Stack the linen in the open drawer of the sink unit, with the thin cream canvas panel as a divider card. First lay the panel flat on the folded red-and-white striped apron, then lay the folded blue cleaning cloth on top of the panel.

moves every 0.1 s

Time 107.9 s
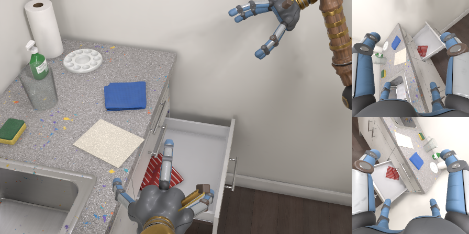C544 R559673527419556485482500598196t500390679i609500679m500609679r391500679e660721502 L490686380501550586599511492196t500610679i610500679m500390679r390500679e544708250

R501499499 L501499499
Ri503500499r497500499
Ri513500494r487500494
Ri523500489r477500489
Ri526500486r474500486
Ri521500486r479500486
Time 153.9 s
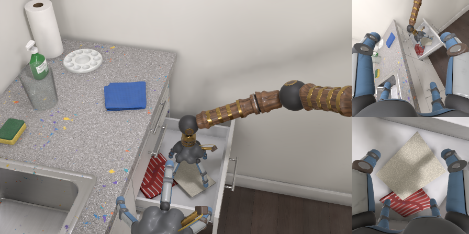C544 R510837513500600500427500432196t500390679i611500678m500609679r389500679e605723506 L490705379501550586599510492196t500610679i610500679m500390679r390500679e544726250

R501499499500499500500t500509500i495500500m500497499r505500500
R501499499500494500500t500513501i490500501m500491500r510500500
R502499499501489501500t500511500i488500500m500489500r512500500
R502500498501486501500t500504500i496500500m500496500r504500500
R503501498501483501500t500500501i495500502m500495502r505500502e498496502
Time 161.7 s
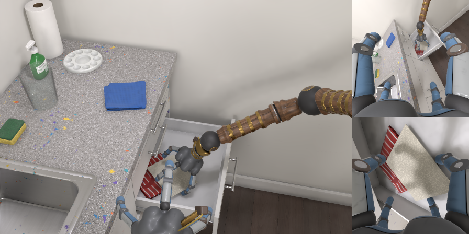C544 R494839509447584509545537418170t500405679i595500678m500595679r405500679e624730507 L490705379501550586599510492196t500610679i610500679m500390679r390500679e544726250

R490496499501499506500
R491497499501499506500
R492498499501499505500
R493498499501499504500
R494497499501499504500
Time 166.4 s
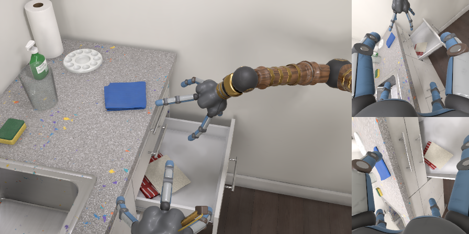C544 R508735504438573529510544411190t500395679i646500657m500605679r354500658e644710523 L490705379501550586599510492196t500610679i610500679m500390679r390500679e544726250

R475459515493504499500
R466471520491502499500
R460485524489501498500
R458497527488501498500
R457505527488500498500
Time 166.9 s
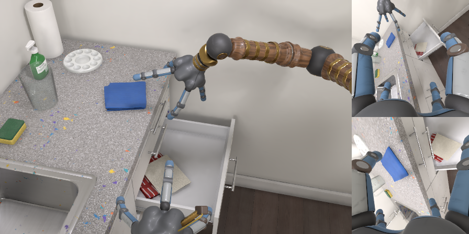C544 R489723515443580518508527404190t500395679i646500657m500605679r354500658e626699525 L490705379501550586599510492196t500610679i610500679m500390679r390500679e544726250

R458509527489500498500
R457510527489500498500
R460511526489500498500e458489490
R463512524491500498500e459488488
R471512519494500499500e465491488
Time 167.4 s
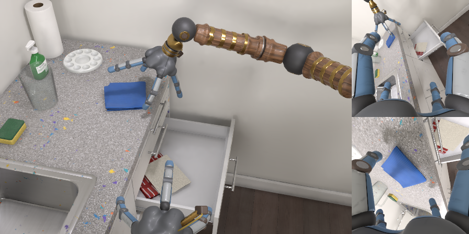C544 R466729528448586499510504401190t500395679i646500657m500605679r354500658e604693520 L490705380501550586599510492196t500610679i610500679m500390679r390500679e544726250

R480512513496501500500
R489511509498501501500
R494512506
R497509503
hold
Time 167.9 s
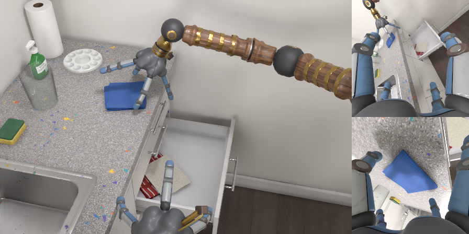C544 R459735533448585494510499400190t500395679i646500657m500605679r354500658e596693516 L490705379501550586599510492196t500610679i610500679m500390679r390500679e544726250

hold
hold
R502506497500502500500t500504500m500497500
R503512495500503500500t500503501i498500501m500496501r501500501
R502514496t500505501i493500506m500494502r505500504
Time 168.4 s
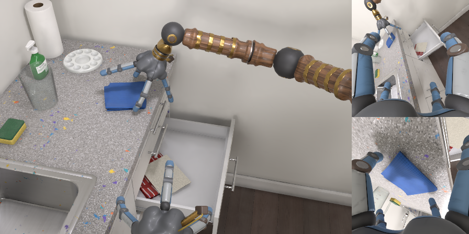C544 R459738532448585496507500400185t500398679i646500658m500602679r354500658e597695516 L490705379501550586599510492196t500610679i610500679m500390679r390500679e544726250

R501510498t500499500i501500500m500500499r500500499
R501505499t500502500i499500501m500496500r501500501
Ri494500505m500496501r506500505
Rt500500499i502500498m500499500r498500499
Rt500501499m500500499
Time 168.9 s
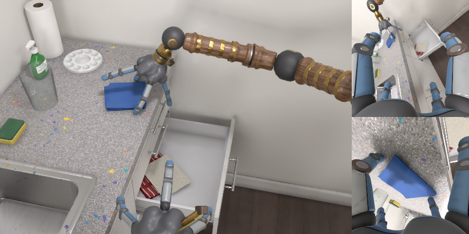C544 R459741532448585496507500400178t500400679i641500662m500598680r359500662e598697515 L490705379501550586599510492196t500610679i610500679m500390679r390500679e544726250

Rt500506500m500495499
Rt500512500m500490499
Rt500512500m500489499
Rt500509500m500496500
Rt500503500m500499500
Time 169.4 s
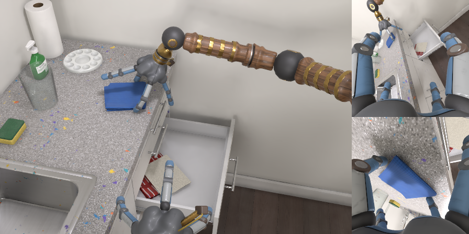C544 R459741532448585497507500400158t500411679i646500657m500589678r356500659e598697515 L490705379501550586599510492196t500610679i610500679m500390679r390500679e544726250

Rt500496501i498500502m500494501r500500499
Rt500496501i494500505m500491501r503500503
R502499498t500501501i492500506m500489501r505500504
R505499496500503500500t500505500i492500506r504500503
R509499493500505500500t500507500i493500505r504500503
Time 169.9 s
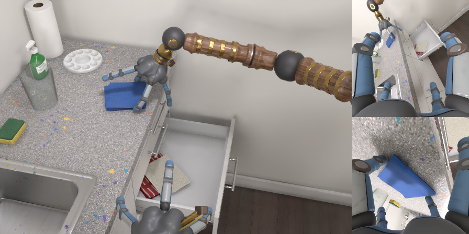C544 R460741531448585497505500400157t500408679i638500663m499584679r362500664e599697516 L490705379501550586599510492196t500610679i610500679m500390679r390500679e544726250

R513499490500507500500i494500504r506500504
R515499488500509500500t500505500i494500504m501493500r506500504
R517499485500510500500i495500503r506500504e512505504
R518499485500511499500i496500503r506500503e512505503
R517499486500510499500e509506501
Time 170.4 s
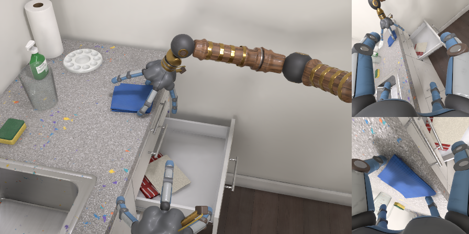C544 R468741525448585507487500401157t500408679i630500669m499585679r370500670e607701518 L490705379501550586599510492196t500610679i610500679m500390679r390500679e544726250

R514499488500508500500t500505501i497500503r504500502
R510499491500506500500
R507499493500504499500t500504501i498500501m500495500r501500501
R504499496t500501500i500500499m500498500r499500500
Rt500499500i502500498m500501500r499500499
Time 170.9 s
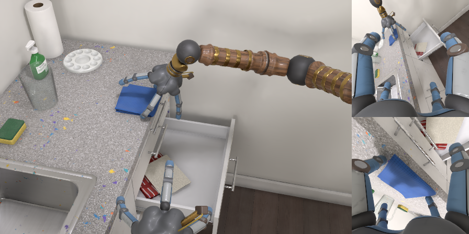C544 R473741521450586512477500403158t500408679i627500671m499585679r373500671e610704518 L490705379501550586599510492196t500610679i610500679m500390679r390500679e544726250

R501498499m500501500
Rt500498500m500502500
Rt500498500m500503500
Rt500495500i503500498m500507500r496500498
R501499499t500492500i510500494m501512500r490500494
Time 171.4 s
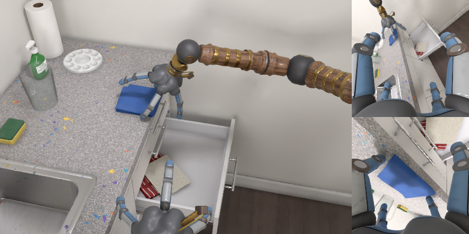C544 R473741521450586512477500403166t500404679i629500669m499589679r372500670e610704518 L490705379501550586599510492196t500610679i610500679m500390679r390500679e544726250

Rt500489500i511500493m501516500r489500493
Rt500490501i511500492m500517500r488500492
Ri507500494m500511500r491500493
Rt500497500i505500495r494500495
Ri503500497
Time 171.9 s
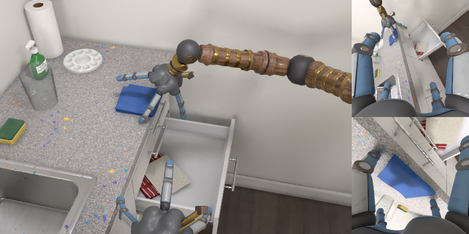C544 R473741521450586512477500403196t500391679i644500659m500610679r356500659e610704518 L490705379501550586599510492196t500610679i610500679m500390679r390500679e544726250

Rr498500498
hold
hold
R501498499
hold
R501496499
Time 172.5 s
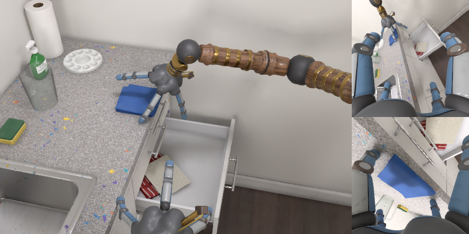C544 R473741521450586512477500403196t500390679i645500658m500610679r354500658e610704518 L490705379501550586599510492196t500610679i610500679m500390679r390500679e544726250

R501488499
R500481499500500499500
R495483500498500494500
R489490502497500488500
R485495503497500485500i501500500
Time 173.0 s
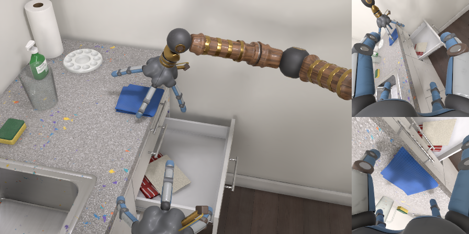C544 R470735522461591509477500403196t500390679i645500658m500610679r354500658e602696518 L490705379501550586599511492196t500610679i610500679m500390679r390500679e544726250

R485497502496500484500
R486497502496500483500
R487497502497500484500
R488497502498500486500
R490497502498500488500
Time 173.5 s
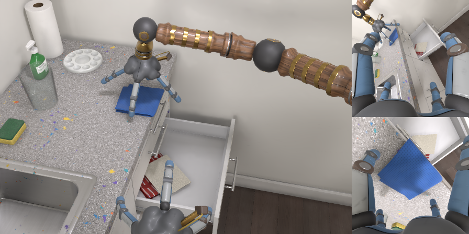C544 R463734524489599502478499403196t500390679i646500657m500610679r354500658e576679506 L490705379501550586599510492196t500610679i610500679m500390679r390500679e544726250

R492498501498500490500
R495498500499501493500
R498498500
R501499500501500499500
hold
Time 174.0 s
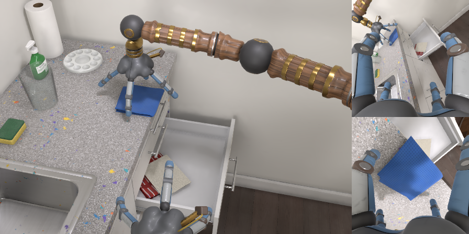C544 R461734524498600500477499403196t500390679i646500657m500610679r354500658e563671494 L490705379501550586599510492196t500610679i610500679m500390679r390500679e544726250

hold
hold
hold
hold
R502499498
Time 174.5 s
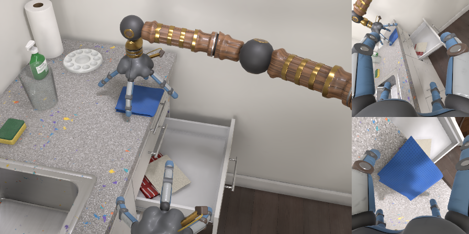C544 R461734524498600500477500403196t500390679i646500657m500610679r354500657e563671494 L490705379501550586599510492196t500610679i610500679m500390679r390500679e544726250

hold
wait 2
Ri497500502r503500502
Ri488500510r512500510
Ri476500516r524500516
Ri470500517r530500517
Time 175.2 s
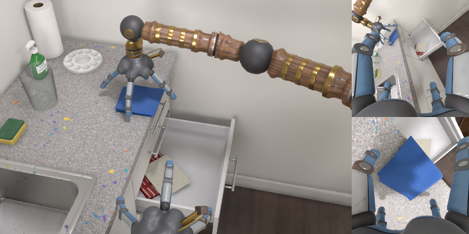C544 R461734524498600500477500403196t500390679i634500667m500610679r366500667e563672494 L490705379501550586599510492196t500610679i610500679m500390679r390500679e544726250

Ri475500512r524500512
hold
hold
Rr502500501
R502499499t500502500i498500500m500499500r502500500
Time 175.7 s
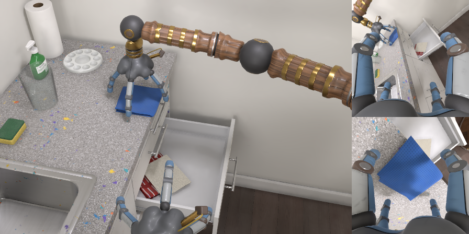C544 R461734524498600500477500403196t500390679i610500679m500610679r390500679e563672494 L490705379501550586599510492196t500610679i610500679m500390679r390500679e544726250

R502504500t500505500i494500500m500495500r506500500
R502511501t500505500
R501513501t500504500i496500500m500496500r505500500
R501511500t500499500m500499500
R502507499t500503501i493500502m500494502r507500502
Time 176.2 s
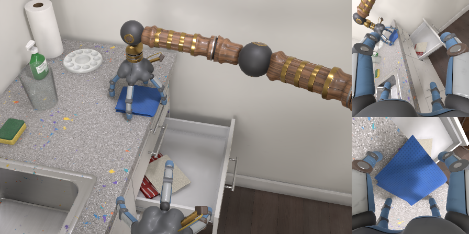C544 R461740525498600500477499403190t500395679i603500679m500604679r397500679e562674493 L490705379501550586599510492196t500610679i610500679m500390679r390500679e544726250

Rt500501500i499500500m500499500r501500500
Ri497500501m500497501r503500501
Rt500499499i502500499m500503499r498500499
Rt500505499i496500499m500497498r504500499
Rt500511500i491500499m500492499r509500499
Rt500512500i489500499m500490499r511500499
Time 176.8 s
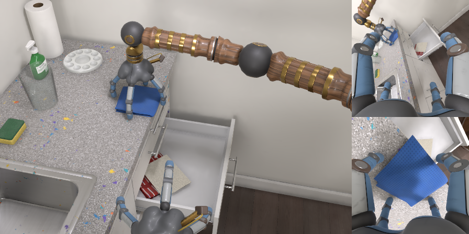C544 R461740525498600500477500403176t500402679i596500679m500598679r404500679e562674493 L490705379501550586599510492196t500610679i610500679m500390679r390500679e544726250

Rt500509500i488500500m500488500r512500500
Rt500506500i500500501m500488500r500500501
Rt500493500i501500501m500488500r499500501
Rt500495500i497500500m500499500r503500500
Rt500502501i491500501m500497501r509500501
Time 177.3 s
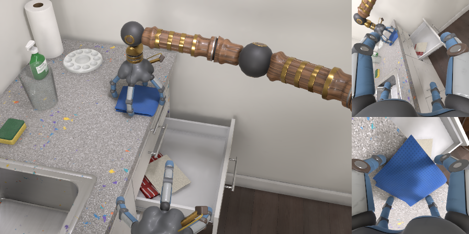C544 R461740525498600500477500403160t500405679i593500679m500584679r407500679e562674493 L490705379501550586599510492196t500610679i610500679m500390679r390500679e544726250

Rt500505501i490500501m500496501r510500501
hold
hold
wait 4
R502501499
R502504498
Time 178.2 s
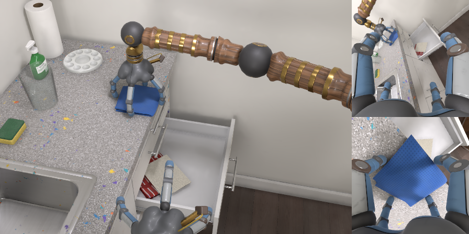C544 R461740525498600500477500403158t500407679i592500679m500584679r409500679e562674493 L490705379501550586599510492196t500610679i610500679m500390679r390500679e544726250

R500505492
R499506485
R498505481
R498504482t500506500i493500500m500498500r507500500e496502495
R498504487t500507500m500499500r506500500
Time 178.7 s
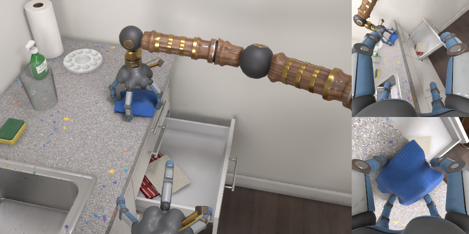C544 R460741519498600500477500403145t500409679i581500680m500574679r419500680e563676493 L490705379501550586599510492196t500610679i610500679m500390679r390500679e544726250

Rt500508500i494500499m500499500r506500499
R501504496t500509500i493500499m500498500r507500499 L501499500
Rt500509500i493500499m500497500r508501499
Rt500510500i493500500m500495500r507500500
Rt500509500i493500500m500494500r507500500
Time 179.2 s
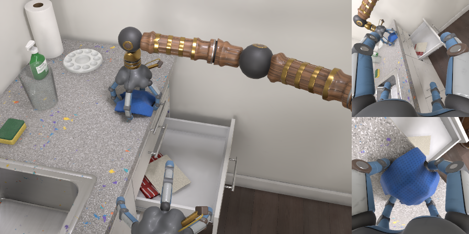C544 R459741517498600500477500403133t500418679i573499679m500571678r428500679e563676493 L490705379501550586599510492196t500610679i610500679m500390679r390500679e544726250

Rt500509500i493500500m500494500r506500500
R501504499t500507500m500493500r506500500
Rt500506500i494501500m500492500r506500500 L501499500
hold
hold
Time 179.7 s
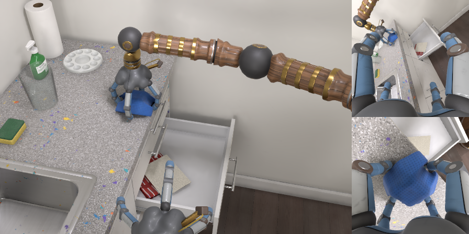C544 R459741517498600500477500403125t500424679i571499679m500568678r432499679e562676493 L490705379501550586599510492196t500610679i610500679m500390679r390500679e544726250

L500500500
Rm500495500r502501500
R502501500t500503500i495500500
R502499500
R502496499t500501500i496500500m500496500r501501500
R501492499i497500500m500497500r500501500
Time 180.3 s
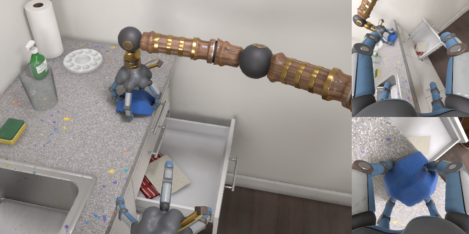C544 R459740517498600500477500403123t500425679i571499679m501567678r432500679e563676493 L490705379501550586599510492196t500610679i610500679m500390679r390500679e544726250

R501486499i498500500m499499500
R502482499t500499500r500501500
R502477499i501500500
R502474499i500501500r499500500
R502477498m499500500
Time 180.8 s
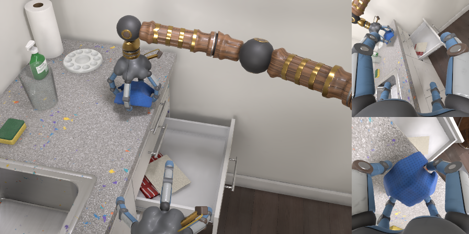C544 R459729518498600500477500403124t500424679i570500679m501568678r430500679e562671494 L490705379501550586599510492196t500610679i610500679m500390679r390500679e544726250

R502484499t500501500i499501500m499498500r501500500
R502491499t500502500i498500500m500497500r503501500
Ri497500500m500496500r504501500
hold
Ri499500500m499498500r501500500
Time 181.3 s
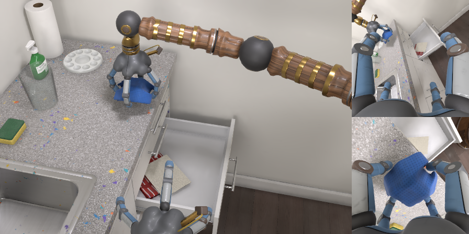C544 R459726517498600500477500403123t500425679i569499679m501567678r431500679e562669494 L490705379501550586599510492196t500610679i610500679m500390679r390500679e544726250

R503499499t500499500i501501500m499499500
R511499496500497500500r500501500
R521498494501494500500r500501500e520508520
R532497492501492501500m500499500 L502499500
R539497489500490501500
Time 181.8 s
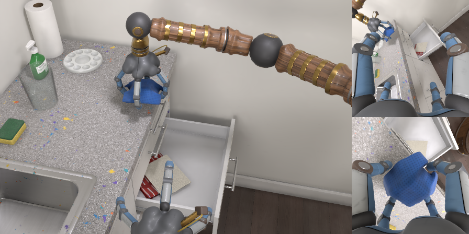C544 R469726515497600502487501401124t500424679i570500679m500568678r430499679e572673503 L490705379501550586599510492196t500610679i610500679m500390679r390500679e544727250

R545497487499488500500t500501500i499500500
R549497485499487500500m500498500r502500500e541512527
R551496485499486500500e546499528
R552496484499485500500r501500500e547488527
R552503485499485499500m500499500e544493522
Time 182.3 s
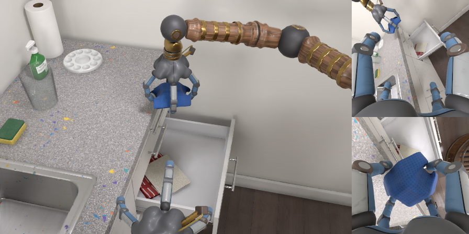C544 R496725507495600502513503401124t500425679i570500679m501568679r431499679e598676521 L490705379501550586599510492196t500610679i610500679m500390679r390500679e544726250

R549511486499485499500i500501500r500501500e540506516
R537525488499486500500t500499500e531519509
R524540491499487500500m499500500e521526503
R513550494499489499500e510528498
R506552496500491499500t500501500i499500500m500498500r501500500e507528496
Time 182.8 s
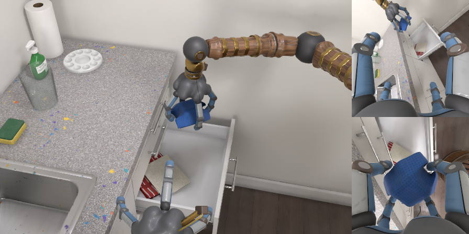C544 R510744503495600500536502407125t500424679i570500679m500568679r430500679e615685526 L490705379501550586599510492196t500610679i610500679m500390679r390500679e544726250

R502552498500493500500t500503500i497500500m500495500r504500500e503528494
R501551498500493501500t500504500i502500500m500504500r498500500e501527493
R500551498500493501500i503500500r497501500e501525493
R500537498501495501500m499506500e499520493
R500515499m500502500
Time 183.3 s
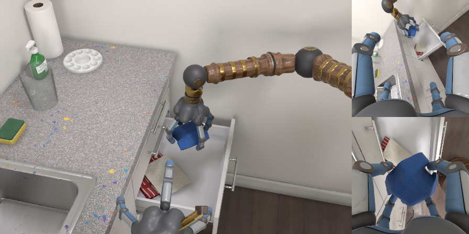C544 R510769502494600500546503411126t500427679i572500679m500573679r428500679e617699522 L490705380501550586599510492196t500610679i610500679m500390679r390500679e544726250

hold
Rm500499500
R501499499r501500500
hold
R500510499500498500500
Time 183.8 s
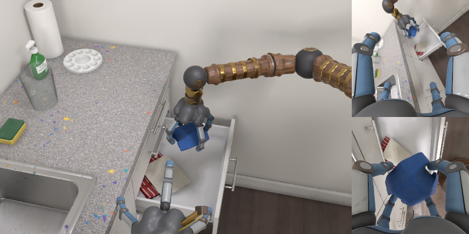C544 R510770502494600500547503412126t500427679i572500679m500573679r428500679e617699522 L490705379501550586599510492196t500610679i610500679m500390679r390500679e544726250

R500525499501496499500m500499500
R500535499501496499500
R500537499501496500500
R499540499501495500500e496515492
R499547499501495500500e494518490
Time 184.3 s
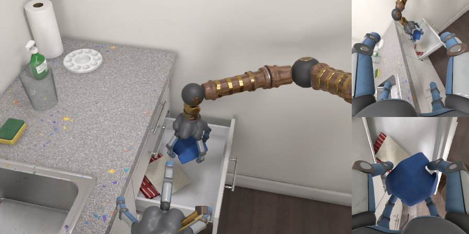C544 R509788502496600501553503415126t500427679i572500679m500573679r428500679e615707519 L490705379501550586599510492196t500610679i610500679m500390679r390500679e544726250

R499551499501496501500e493521488
R499552499500498501500
R498551500500499501500t500501500
R497551499
R495548500m500499500
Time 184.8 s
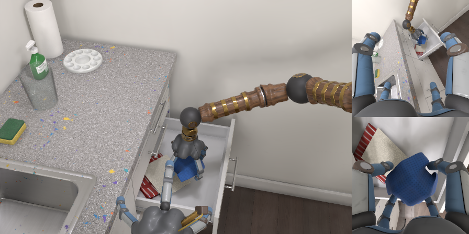C544 R508820502496600500557503418125t500428679i572500679m500573679r428500679e612719511 L490705379501550586599510492196t500610679i610500679m500390679r390500679e544726250

R491543501
R486533503501500501500t500501500
R482524503e473504483
R480518504m500498500
R479516504
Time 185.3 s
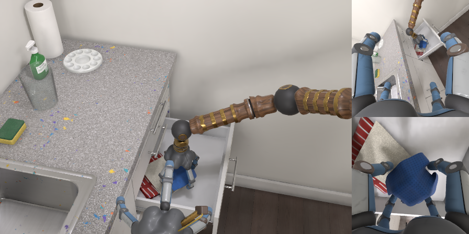C544 R499836505496600501557503418125t500428679i572500679m500572679r428500679e600724501 L490705379501550586599510492196t500610679i610500679m500390679r390500679e544726250

R482514504
R485512503t500501500
R488510503
R490508502
R495504501r500500501
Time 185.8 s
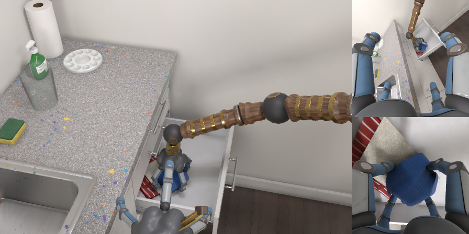C544 R491843506495600501557503418124t500428679i572500679m500572679r428500679e588725492 L490705379501550586599510492196t500610679i610500679m500390679r390500679e544726250

hold
hold
R501499499
Rt500499500i501500500m499500500r499500499
Rt500493500i507500500m499507500r493500499
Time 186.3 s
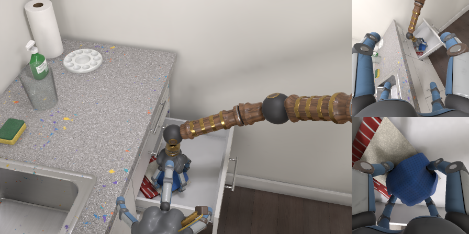C544 R491843506495600501557504418125t500428679i573500679m500572679r427500679e587726492 L490705379501550586599510492196t500610679i610500679m500390679r390500679e544726250

Rt500486500i512500500m500515500r486500499
Rt500484500i516500500m500518500r484500500
Rt500483500i517500500m500518500r483500500
Rt500486500i515500500m500514500r486500500
Ri510500500
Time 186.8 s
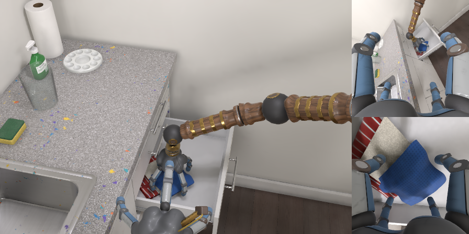C544 R491843506495600501557504418174t500403679i596500679m500597679r404500679e588726492 L490705379501550586599510492196t500610679i610500679m500390679r390500679e544726250

hold
hold
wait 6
R501498500
hold
hold
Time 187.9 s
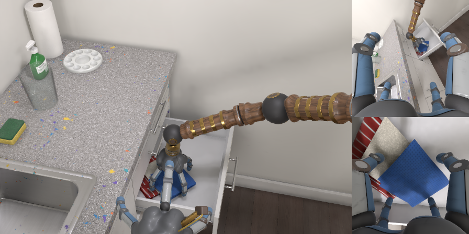C544 R491843506495600501557504418178t500401679i599500679m500598679r402500679e588725492 L490705379501550586599510492196t500610679i610500679m500390679r390500679e544726250

R502497500501500505500
R503495500502500510500t500504500i498500500m500498500r503500500
R507493499503500514500t500509500i492500500m500493500r508500500
R509493497503500517500t500512500i489500500m500489500r512500500e549513519
R510493497503500518500t500509500i489500500m500489500r512500500
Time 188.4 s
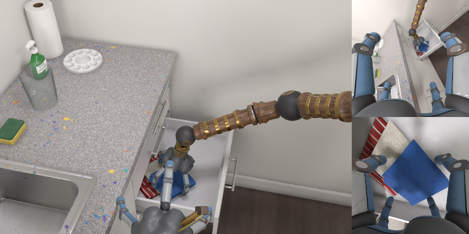C544 R492840506476597505555518418163t500410679i592500679m500592679r409500679e606730500 L490705379501550586599510492196t500610679i610500679m500390679r390500679e544726250

R511494496503500518500t500506500i490500500m500490500r505500500
R511495496503500518500t500504500i502500500m501503500r505500500
R511495497503500519500t500499500i500501500m501500500r501500500
R511496497503500518500i493501500m501493500r508500500
R511497497503500516500t500499500i490500500m500489500r508500500
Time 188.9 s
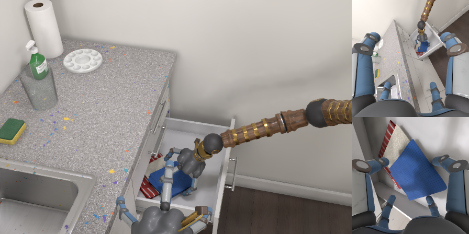C544 R497837505445583510545540420153t500414679i586500679m500586679r418500679e634741500 L490705379501550586599510492196t500610679i610500679m500390679r390500679e544726250

R510498498502500513500t500501500i499500500m500500499r501500500
R508498499501500510500t500502500i500500499m500501500r501500500
R505499499501500507500t500504500i495500500m500495500r502500500
R502500499501500504500t500505500i492500500m500492500r504500500
R500500500501500502500t500502500i501500500m501500500r496500500
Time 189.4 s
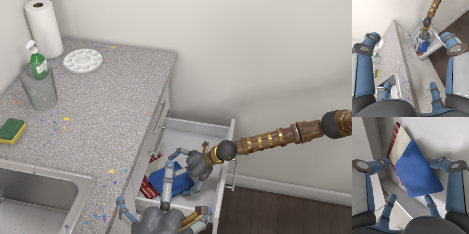C544 R500836504432572512538549421141t500418679i578500679m500578679r423500679e646748494 L490705379501550586599510492196t500610679i610500679m500390679r390500679e544726250

R497500502501501502500m500503500
R494500504i505501500m500504500
R491499505i502500500
R490498507
R490499507
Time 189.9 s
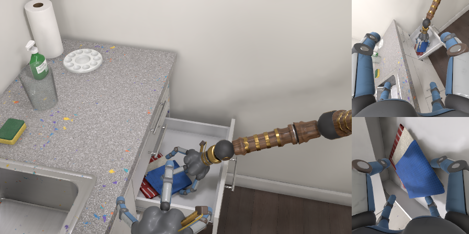C544 R496836506431571513536550421145t500418679i582500679m500582679r419500679e642748494 L490705379501550586599510492196t500610679i610500679m500390679r390500679e544726250

R489499507m500499500
R489499507
R490498507
R491498506
R492499505
